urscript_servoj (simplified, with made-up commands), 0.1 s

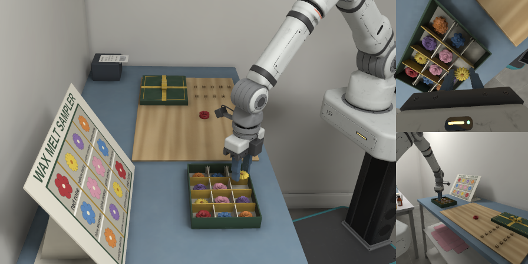R joints -16 43 93 0 44 81, 622 159 64, -1 0 -100, -90 -43 1, 35. Torso joints 534. Base. Camera 1108 925 721, -36 -78 -51, -92 40 4
servoj([-0.2750, 0.7577, 1.6212, -0.0013, 0.7702, 1.4053])
rq_move(173)
set_torso([0.534])
set_base([0.000, 0.000, 0.0000])

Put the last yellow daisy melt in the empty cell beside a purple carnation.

servoj([-0.2776, 0.7662, 1.6134, 0.0004, 0.7670, 1.4069])
rq_move(182)
